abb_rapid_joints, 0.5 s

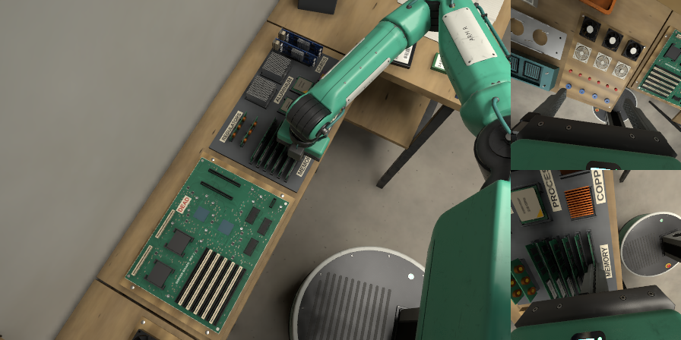R joints 55 70 -78 129 -113 81 -18, 406 -314 13, 0 0 -100, -97 22 0, 2. L joints 92 65 -83 115 94 -98 51, 510 333 224, 0 0 -100, 0 -100 0, 110. Torso joints 636. Base. Camera 399 97 981, 10 -33 -94, -96 -27 0
T_ROB_R: MoveAbsJ [54.6,69.7,-77.6,128.6,-112.9,81.1,-17.7], vmax, fine, tool0;
T_ROB_R: g_MoveTo 2.3;
T_ROB_L: MoveAbsJ [91.8,64.6,-82.6,114.8,94.5,-97.8,50.6], vmax, fine, tool0;
T_ROB_L: g_MoveTo 110.0;
Set_torso [635.6];
Set_base [0.0,0.0,0.0];

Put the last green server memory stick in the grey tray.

T_ROB_R: MoveAbsJ [54.5,69.7,-77.7,128.4,-112.9,81.0,-17.8], vmax, fine, tool0;
T_ROB_R: g_MoveTo 15.8;
